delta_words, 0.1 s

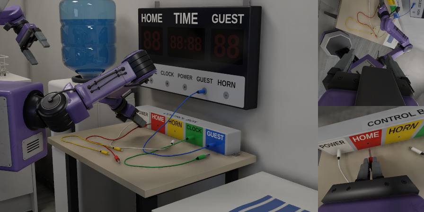R -76 447 1720, 61 66 44, 58 -1 -81, 12. L -483 155 1715, 57 71 -40, 60 -70 -38, 94. Camera 1305, 0 21 98, 100 0 0

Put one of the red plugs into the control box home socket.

R right 19 down 11 away 17 tipnear 1 ccw 2 tipleft 2 close 12 L right 0 tipaway 0
